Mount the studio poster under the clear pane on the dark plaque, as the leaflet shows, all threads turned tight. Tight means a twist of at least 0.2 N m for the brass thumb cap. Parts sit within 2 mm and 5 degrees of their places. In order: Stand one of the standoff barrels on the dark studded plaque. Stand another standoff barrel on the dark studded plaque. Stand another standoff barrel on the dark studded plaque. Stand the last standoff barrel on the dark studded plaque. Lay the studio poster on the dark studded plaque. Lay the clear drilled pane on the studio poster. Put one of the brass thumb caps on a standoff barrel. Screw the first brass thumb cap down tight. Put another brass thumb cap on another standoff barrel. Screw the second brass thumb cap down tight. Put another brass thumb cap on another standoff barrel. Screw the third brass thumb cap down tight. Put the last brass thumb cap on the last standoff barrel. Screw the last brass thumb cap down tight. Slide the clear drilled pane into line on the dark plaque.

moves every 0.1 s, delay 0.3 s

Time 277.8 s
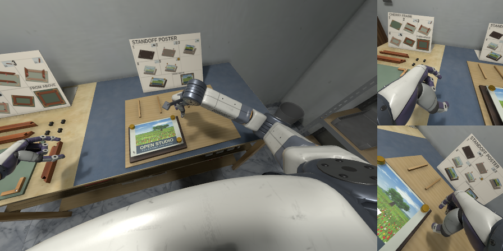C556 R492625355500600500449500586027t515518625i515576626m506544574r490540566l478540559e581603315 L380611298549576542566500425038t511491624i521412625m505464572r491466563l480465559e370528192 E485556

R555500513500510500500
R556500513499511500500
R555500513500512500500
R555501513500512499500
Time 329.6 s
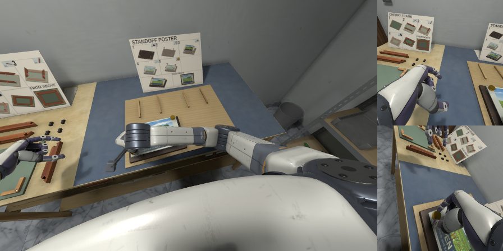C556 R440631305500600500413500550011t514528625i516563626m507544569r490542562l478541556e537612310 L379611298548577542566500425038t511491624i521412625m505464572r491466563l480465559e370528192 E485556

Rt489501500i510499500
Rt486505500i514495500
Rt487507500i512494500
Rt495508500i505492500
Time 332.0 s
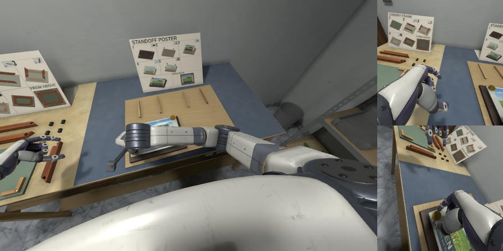C556 R440631305499600500413500550017t513524624i518566626m507544569r490542562l478541556e537612310 L379611298548577542566500425038t511491624i521412625m505464572r491466563l480465559e369528192 E485556

Rt506510499i494489498
Rt508510499i494489498
Rt509506500i495492498
Rt509505499i495493497
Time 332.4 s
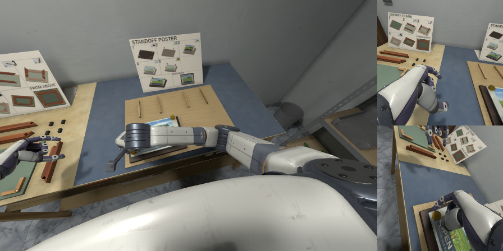C556 R440631305499600500413500550005t501532624i531559626m507544569r490542562l478541556e537612310 L379611298548577542566500425038t511491624i521412625m505464572r491466563l480465559e369528192 E485556

Rt510505499i494493497
Rt510506498i494493496
Rt511506498i494492497
Rt511507498i494492497
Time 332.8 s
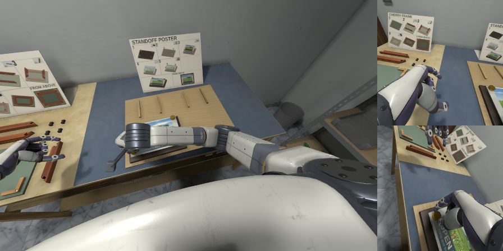C556 R439631305499600500413500550004t503533625i528559627m507544569r490542562l478541556e537612310 L379611298548577542566500425038t511491624i521412625m505464572r491466563l480465559e370528192 E485556

Rt510508498i494491497
Rt509510497i495490497
hold
Rt503499500i498502500
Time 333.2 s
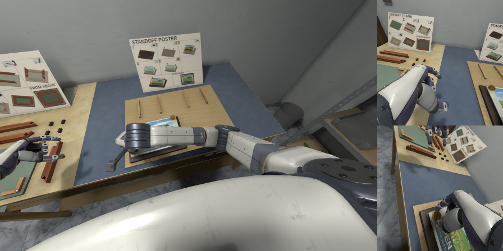C556 R440631305499600500413500550009t509529625i522562626m507544569r490542562l478541556e537612310 L379611298548577542566500425038t511491624i521412625m505464572r491466563l480465559e370528192 E485556

Rt501496500i499504500
Rt500496500i501504500
Rt494498500i506502500
Rt488502500i511499500
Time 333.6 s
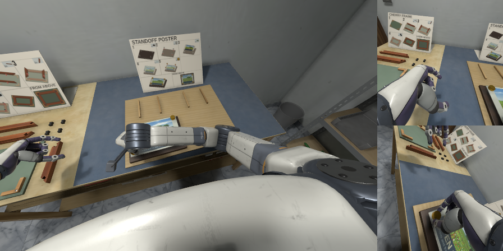C556 R440631305499600500413500550011t515527625i515563626m507544569r490542562l478541556e537612310 L379611298548577542566500425038t511491624i521412625m505464572r491466563l480465559e369528192 E485556

Rt485506500i514495500
Rt489508499i510493499
Rt497508499i504492499
Rt504510499i497490498
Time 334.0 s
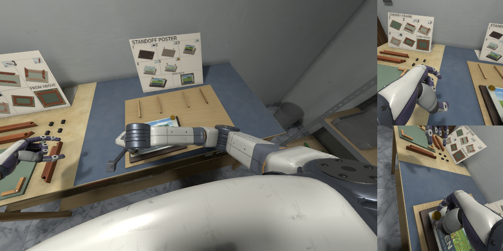C556 R440631305499600500413500550016t510524625i521566626m507544569r490542562l478541556e537612310 L379611298548577542566500425038t511491624i521412625m505464572r491466563l480465559e370528192 E485556

Rt508510499i494489497
Rt509506500i495492498
Ri495493498
Rt509505499i494493497
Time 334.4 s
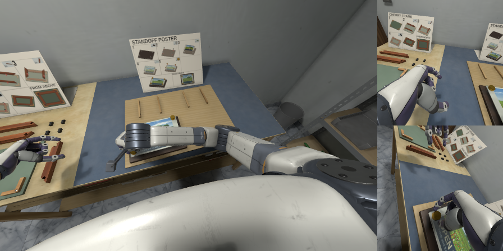C556 R440631305499600500413500550003t501533624i530558626m507544569r490542562l478541556e537612310 L379611298548577542566500425038t511491624i521412625m505464572r491466563l480465559e369528192 E485556

Rt510505499
Rt511505498i494492497
Rt511506498i494492497
Rt511508498i493492497
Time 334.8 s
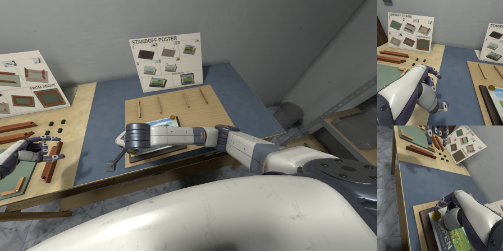C556 R439631305499600500413500550004t504533624i527559626m507544569r490542562l478541556e537612310 L379611298548577542566500425038t511491624i521412625m505464572r491466563l480465559e369528192 E485556

Rt510509498
Rt509510497i497490497
Rt504499500i498500500
Rt502496500i498503500
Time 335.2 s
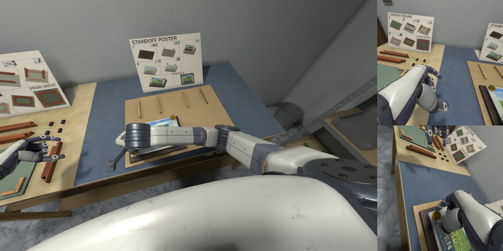C556 R440631305499600500413500550010t510529624i520562626m507544569r490542562l478541556e537612310 L379611298548577542566500425038t511491624i521412625m505464572r491466563l480465559e370528192 E485556

Rt501496500i499504500
Rt497497500i503503500
Rt490500500i509500500
Rt486505500i514496500
